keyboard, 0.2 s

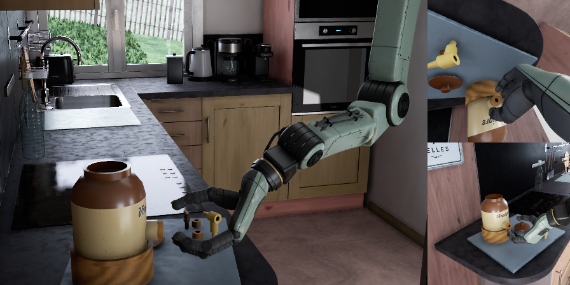R -56 408 971, -100 7 -3, 8 82 -56, 45, tips 19 25 149, 28 88 150, 5 88 150, -16 89 146. Camera 514, 0 26 97, 100 0 0

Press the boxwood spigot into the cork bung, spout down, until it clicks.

> d3 r7 w7 k3 e6 l3 x1
